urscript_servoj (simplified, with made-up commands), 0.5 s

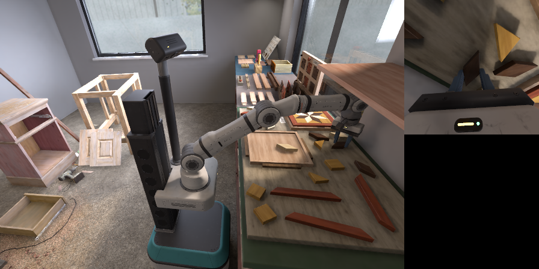R joints -9 51 40 5 83 -39, 777 131 50, 9 9 -99, -74 67 0, 37. Torso joints 248. Base. Camera 247 -730 630, -15 83 -54, 99 14 -5
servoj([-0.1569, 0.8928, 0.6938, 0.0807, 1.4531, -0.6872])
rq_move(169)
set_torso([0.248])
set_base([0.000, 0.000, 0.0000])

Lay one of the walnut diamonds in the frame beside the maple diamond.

servoj([-0.1667, 0.6955, 0.9588, 0.0798, 1.3844, -0.6784])
rq_move(192)
set_base([0.000, 0.000, -0.0002])
